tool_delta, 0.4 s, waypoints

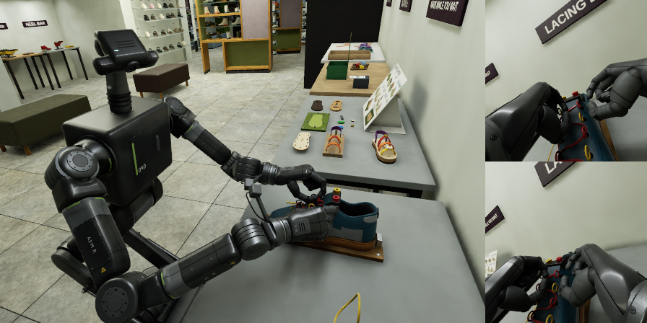R 174 471 594, 50 36 79, 86 -34 -39, 5, tips 18 33 107, 18 62 108, 6 43 74, -10 40 66, -22 39 60. L 185 473 641, 66 68 -33, -70 71 5, 0, tips 18 -39 106, 19 -52 108, 7 -45 63, -10 -43 56, -22 -41 51. Base. Camera 607, -3 47 88, 100 6 0

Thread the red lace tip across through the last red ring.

R506499511500501500500t500500500i500500500m500500500r500500500l500501499 L513498503498504517501t501493496i501506497m500500500r500500500l501501501 B500500500
